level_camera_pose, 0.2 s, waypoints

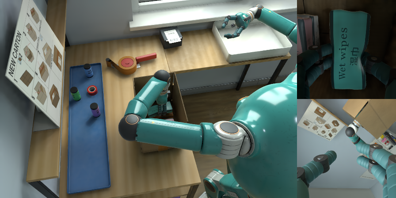R 377 850 1035, -80 4 -59, 46 67 -59, 30, tips 0 -24 145, 12 23 146, -12 24 147. L 38 1063 705, -1 100 0, -16 0 99, 36, tips 0 27 146, 12 -26 147, -12 -25 147. Base. Camera 1144, -2 81 58, 100 2 0
R594713509420504441546567441030t500500500i500500500m500500500 L510766426499600500484500599036t500500500i500500500m500500500 B500500500

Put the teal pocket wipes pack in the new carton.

R594713509420503440547566441030 L510772426498600500484500599020t500497499i500503499m500503499
